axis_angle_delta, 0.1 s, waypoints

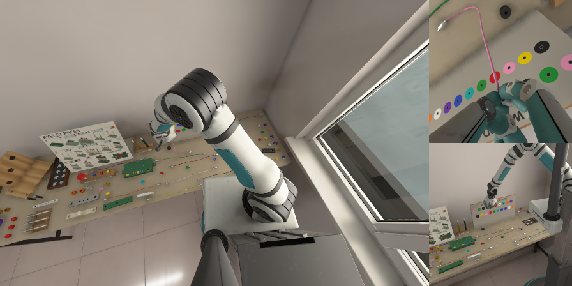R 501 420 243, 44 8 -89, 88 17 45, 34, tips 0 28 100, 8 0 144, 12 18 147, -12 21 149, -8 0 144. Base. Camera 5 184 997, 48 -4 -88, -8 -100 0

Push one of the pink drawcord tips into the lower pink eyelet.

position: 0.1 0.0 -2.4; rotation: -0.24 0.97 -0.08 2.4; gripper: 2.9; thumb: 0.0 0.0 0.0; index: -1.9 0.2 -1.2; middle: -0.4 -0.1 -0.1; ring: 0.4 -0.3 -0.3; little: 1.9 0.2 -1.3
base: 0.0 0.1 0.0
